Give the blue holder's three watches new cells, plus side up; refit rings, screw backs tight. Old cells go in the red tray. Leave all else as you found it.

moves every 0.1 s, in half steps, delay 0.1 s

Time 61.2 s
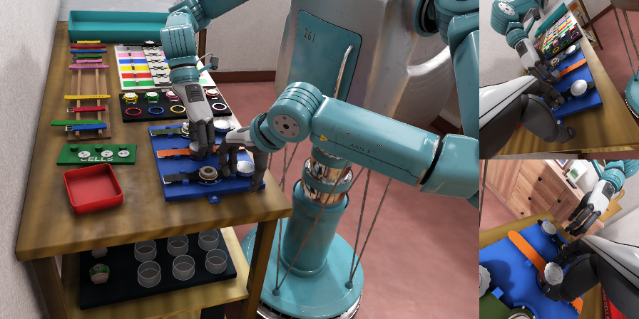C535 R490616430500600501523501403046t516516624i524578625m506577625e476572523 L514611397500600500566500425049t515486625i524421625m506421626e592562347

R500498498498610500500t500503500i500498500m500499500
R498498500498588500500t500505500i500495500m500496500
R498500500500558500500
R500502500500514500500t500499500i500496500m500496500
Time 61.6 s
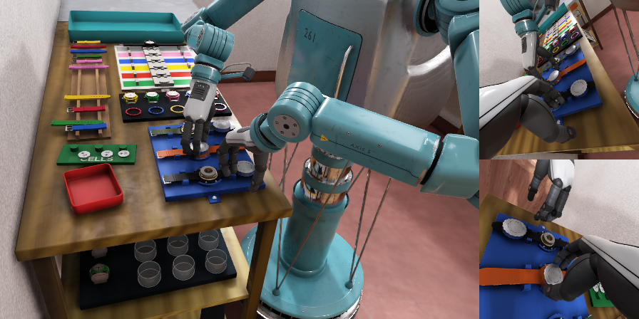C535 R490616430500600500462500408041t515518624i524574625m506574625e484582523 L514611397500600500566500425049t515486625i524421625m506421626e592562347

R500502498500476502500t500504499i500499500m501500500
R500504500502436500500t501511498i499497499m500498499
R498502500502404500500t501519497i499494499m500495499
R498500500500390500500t501518497i499493499m500493498
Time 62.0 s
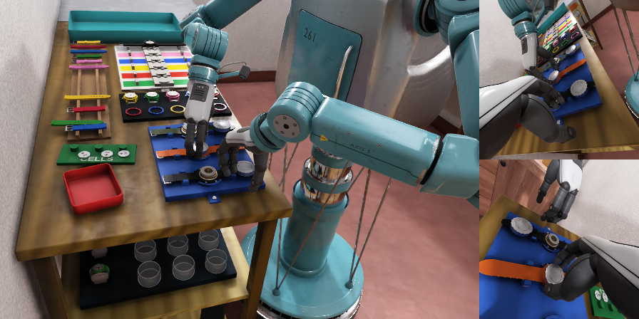C535 R491616430500600500490500400038t516520624i524573625m506574625e481579524 L514611397500600500566500425049t515486625i524421625m506421626e592562347

R498500500500388500500i499491499m500491498
R498500498500388498500t500517496
R500500498500388498500t500516496
R502500498498420498500t499514497i499493499m500493499
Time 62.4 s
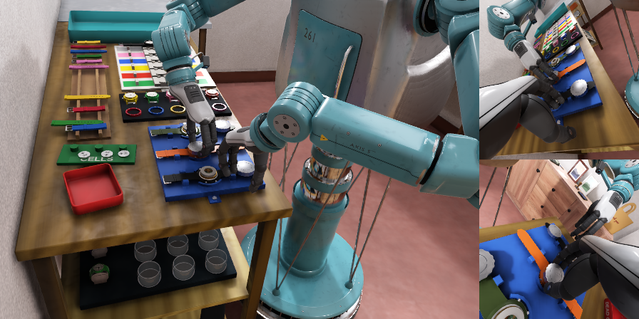C535 R490616430499600500564501424037t516521624i524573625m506573625e473568519 L514611397500600500566500425049t515486625i524421625m506421626e592562347

R502498498500464498500m500494499
Rt499513498i500495499m500495499
R502500500500498500500t499512498
Rt499511498m500496499
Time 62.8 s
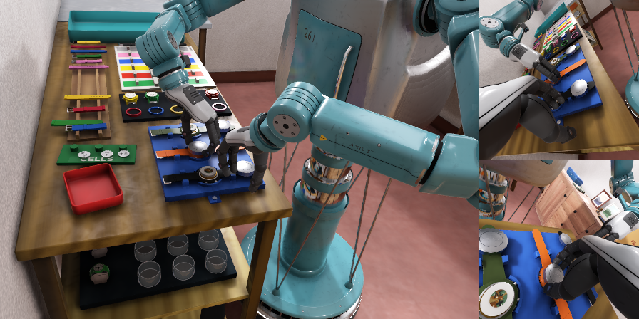C535 R490616430500600500582500442037t516520624i524572625m506573625e473566511 L514611397500600500566500425049t515486625i524421625m506421626e592562347

Rt499508498i499498499m500497499
R500500498500494500500t499504500i500499500m500499500
R500500498500482500500t500501500i500499500
R500500498500484500500t500499500i501500500m500501500
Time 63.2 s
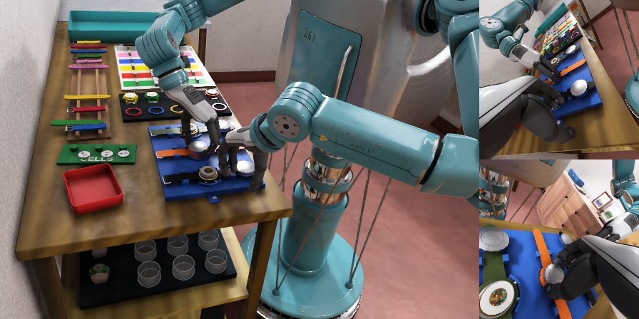C535 R490616430500600500584500445039t515519624i524573625m506573625e473567511 L514611397500600500566500425049t515486625i524421625m506421626e592562347

R500500500500504500500t500499500i500501500m500501500
R500500500500538500500t500499500i500502500m500503500
R500500502502576500500t500498500i500503500m500503500
R500500502500602500500t500496500i500505500m500504500
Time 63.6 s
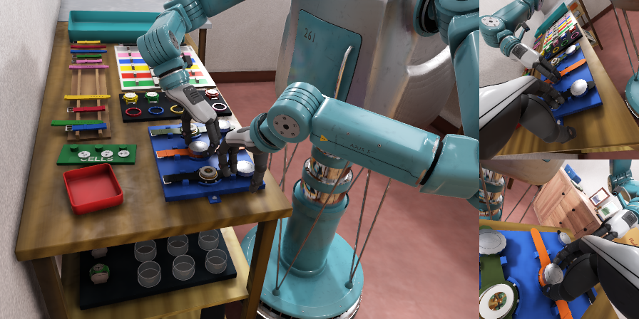C535 R490616430500600501569501428043t516517625i525575625m506576625e473567515 L514611397500600500566500425049t515486625i524421625m506421626e592562347

R500500500498610500500t499497500i499504500e526542562
R502498500498612500500
R500500500500614500500
R498498500498606500500t500506500i500496500m500496500
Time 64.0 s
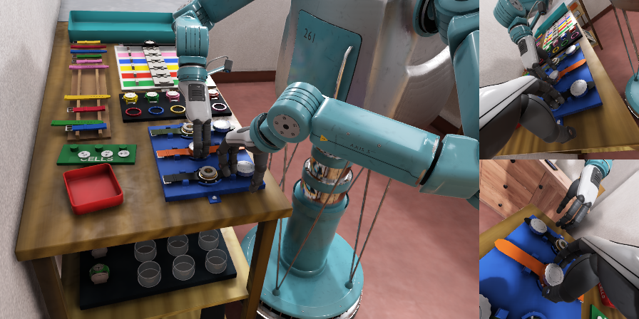C535 R490616430500600500507500400049t515514625i524579625m506578625e477574524 L514611397500600500566500425049t515486625i524421625m506421626e592562347

R498498498498580500500i500495500m500495500
R500500500500544500500t500506500i500495500m500495500
R500502500502502500500t500502500i500499500m500500499
R500504500502464500500t501507499i500499500m500499499
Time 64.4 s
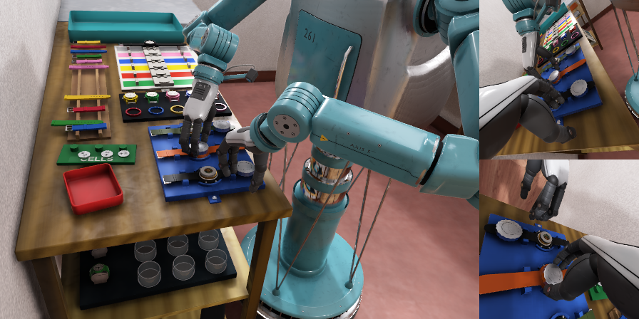C535 R490615430500600499461500408040t515519625i524574625m506574625e484582522 L514611397500600500566500425049t515486625i524421625m506421626e592562347

R500504500502424500500t501513497i500495499m500495498
R498502500500398500500t501518496i499492498m500492498
R498502500500390498500
R498500500500390498500t500517496i499491498m500491498
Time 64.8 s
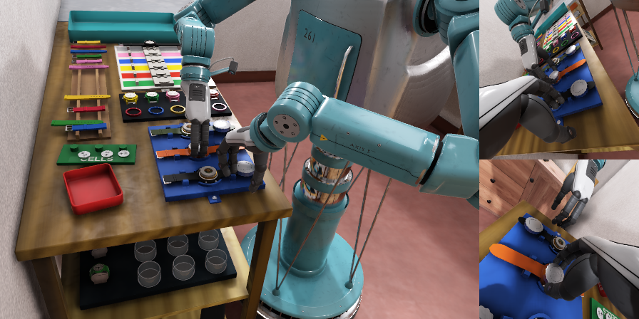C535 R490616430499600501517501401037t516521624i524574625m506573624e478575524 L514611397500600500566500425049t515486625i524421625m506421626e592562347

R500500498500386500500
R500500498498390500500t500512498i499494499m500494499
R502500498498418498500t500504500i500498500m500499500
R502500500500456498500t500499500i500501500m500501500
